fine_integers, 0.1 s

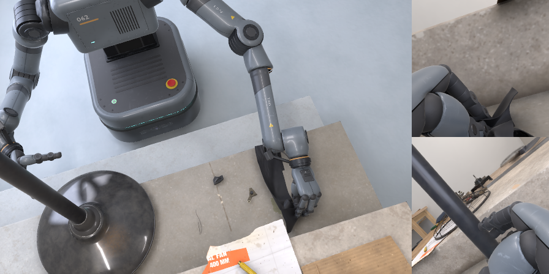R 542 -269 222, 35 92 -18, 94 -34 9, 96, tips 17 -13 122, 29 106 124, 6 107 125, -18 107 121. L 810 379 20, 56 -31 -77, -83 -20 -52, 0, tips 16 -40 124, 24 -50 125, 6 -47 124, -14 -43 56. Camera 1102 163 1302, -44 1 -90, 27 95 -12
54191,-26936,22162,-15898,-12057,-14148,9600,1684,-1268,12194,2906,10595,12350,560,10698,12462,-1797,10677,12109,80986,37879,2018,-21012,18889,-9939,0,1588,-3957,12380,2373,-5010,12480,560,-4705,12364,-1359,-4318,5613

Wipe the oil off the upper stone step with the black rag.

54234,-26918,22129,-15905,-12055,-14137,9600,1682,-1267,12194,2905,10593,12350,560,10697,12462,-1797,10676,12109,79211,36533,1791,-21041,18931,-9889,0,2126,-7123,10858,2265,-3117,11647,560,-3379,11570,-1339,-4270,5631
